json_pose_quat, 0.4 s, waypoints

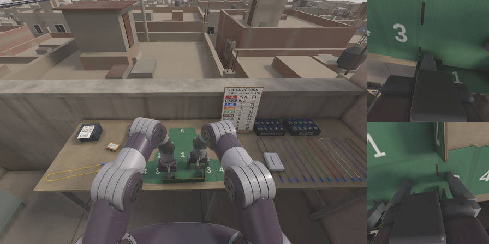R 491 -90 15, 0 0 -100, 1 -100 0, 94. L 426 80 22, -15 2 -99, -1 -100 -2, 0. Base. Camera 22 -1 834, 72 -1 -69, -1 -100 0
{"right": {"position": [0.491, -0.090, 0.015], "rotation": [0.000, -1.000, -0.005, -0.002], "gripper": 0.094}, "left": {"position": [0.426, 0.080, 0.022], "rotation": [0.012, -0.997, 0.003, 0.076], "gripper": 0.000}, "base": [0.000, 0.000, 0.000]}

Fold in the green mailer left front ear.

{"right": {"position": [0.492, -0.089, 0.006], "rotation": [0.003, -1.000, -0.006, -0.004]}, "left": {"position": [0.429, 0.072, 0.021], "rotation": [0.011, -0.997, -0.007, 0.076]}}
